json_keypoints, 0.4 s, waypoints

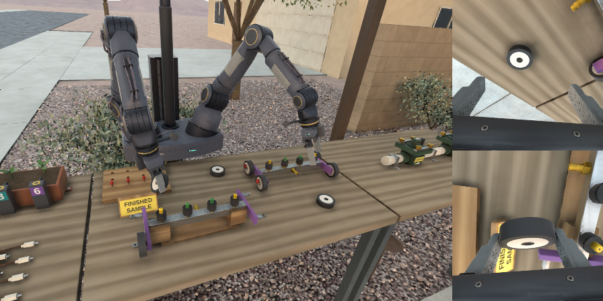R 475 -136 142, -3 17 -98, 98 19 0, 69. L 528 450 185, 28 25 -93, -66 75 0, 110. Base. Camera 1186 -211 641, -81 35 -47, 37 93 6
{"right": {"points": [478.9, -156.3, 260.6, 431.4, -144.2, 142.4, 518.3, -127.1, 142.4]}, "left": {"points": [494.5, 420.9, 296.0, 485.1, 499.2, 184.6, 571.1, 401.7, 184.7]}, "base": [0.0, 0.0, 0.000]}

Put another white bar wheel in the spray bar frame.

{"right": {"points": [500.8, -263.4, 238.3, 456.6, -214.4, 130.6, 535.1, -206.8, 130.7]}, "left": {"points": [494.7, 421.1, 295.8, 485.3, 499.3, 184.4, 571.3, 401.9, 184.5]}}
